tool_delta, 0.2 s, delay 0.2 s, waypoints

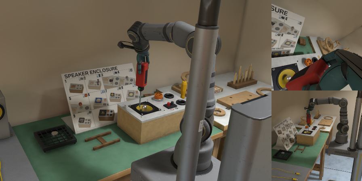R 48 391 1188, 1 100 -1, 40 1 92, 36, tips 15 12 105, 19 61 105, 4 61 105. Base. Camera 729, 2 38 92, 100 -5 0

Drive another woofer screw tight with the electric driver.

R556530489500501528485t499526493i499485496m499488496 B500500500
